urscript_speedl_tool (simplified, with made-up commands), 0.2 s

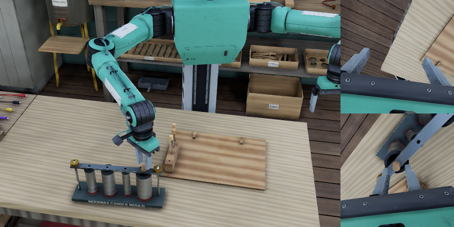R -95 971 1050, 0 100 0, -71 0 71, 32. L 567 875 1234, 0 100 0, -100 0 -8, 110. Camera 1923, 0 59 81, 100 1 0

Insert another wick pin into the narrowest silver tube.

right: speedl(in_tool([-0.156, 0.046, -0.052, 0.00, 0.00, -0.20]), a=5)
right: rq_move(182)
left: speedl(in_tool([0.000, 0.000, 0.000, 0.00, 0.00, 0.00]), a=5)
left: rq_move(0)
